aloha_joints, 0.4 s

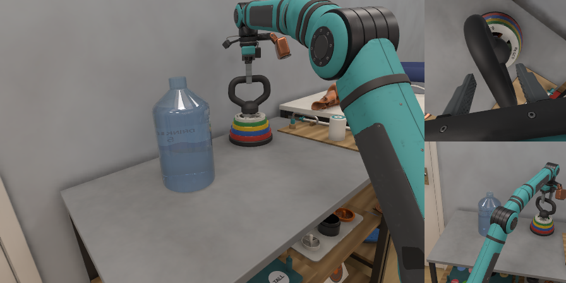R joints 1 33 51 0 95 110, 967 -21 248, 0 0 -100, 93 -37 0, 60. Base. Camera -13 358 394, 91 -20 -35, -24 -97 -7
[0.024, 0.573, 0.893, 0.003, 1.666, 1.926, 0.55, 0.000, 0.000, 0.000]

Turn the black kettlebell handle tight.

[0.024, 0.605, 0.749, 0.004, 1.779, 1.864, 0.55, 0.000, 0.000, 0.001]
